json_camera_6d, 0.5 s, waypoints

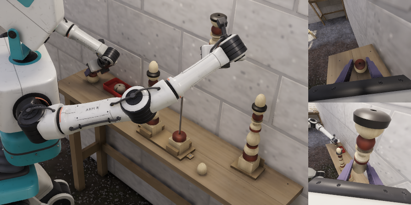R 194 -146 1536, -8 1 100, 100 -4 8, 48. L -296 -148 2236, -43 20 88, 82 -33 47, 51. Base. Camera 1256, 2 -81 -59
{"right": {"position": [0.194, -0.146, 1.536], "rotation": [-0.039, -0.999, 0.008, 0.996, -0.038, 0.085], "gripper": 0.048}, "left": {"position": [-0.296, -0.148, 2.236], "rotation": [-0.388, -0.922, 0.025, 0.817, -0.331, 0.473], "gripper": 0.051}, "base": [0.000, 0.000, 0.000]}

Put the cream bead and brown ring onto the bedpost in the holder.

{"right": {"position": [0.194, -0.146, 1.536], "rotation": [-0.039, -0.999, 0.008, 0.996, -0.038, 0.085], "gripper": 0.038}, "left": {"position": [-0.296, -0.139, 2.243], "rotation": [-0.388, -0.921, 0.025, 0.817, -0.331, 0.473], "gripper": 0.068}, "base": [0.000, 0.000, 0.000]}
